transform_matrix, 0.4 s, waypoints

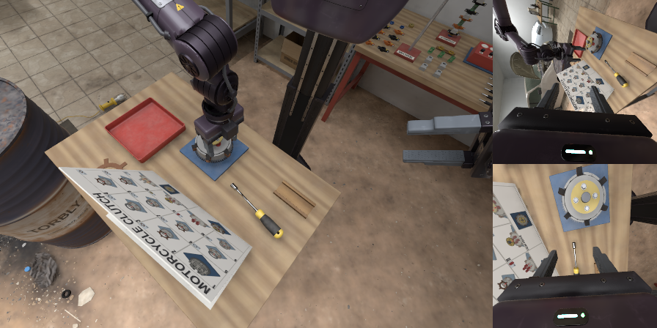R 377 -88 1036, 0 0 -100, -96 28 0, 69. L 334 255 1265, 19 -86 -48, -11 47 -88, 60. Base. Camera 637 122 1539, -42 -21 -88, -52 85 4
right matrix: -0.280 -0.960 -0.004 0.377 -0.960 0.280 -0.004 -0.088 0.005 0.002 -1.000 1.036; gripper: 0.069
left matrix: -0.976 -0.106 0.190 0.334 -0.217 0.468 -0.857 0.255 0.002 -0.878 -0.479 1.265; gripper: 0.060
base: 0.000 0.000 0.000

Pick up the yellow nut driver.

right matrix: -0.297 -0.955 -0.004 0.414 -0.955 0.297 -0.004 0.039 0.005 0.002 -1.000 1.037; gripper: 0.060
left matrix: -0.976 -0.104 0.190 0.333 -0.217 0.468 -0.857 0.254 0.000 -0.877 -0.480 1.264
